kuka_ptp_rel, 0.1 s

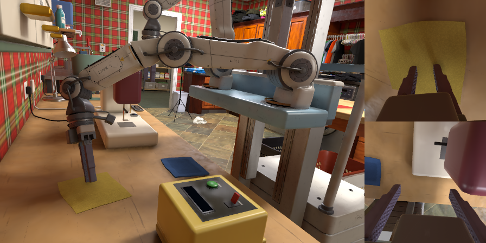R joints 11 1 129 0 50 -11, 560 -238 275, 0 0 -100, 0 -100 0, 80. L joints -23 80 43 -20 74 46, 801 55 24, -11 41 -91, 24 -88 -42, 26. Torso joints 709. Camera 841 669 344, -43 -87 -24, -90 42 8

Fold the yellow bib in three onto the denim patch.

L: PTP_REL {A1 2.00, A2 -4.23, A3 6.95, A4 1.95, A5 -5.31, A6 -2.09}
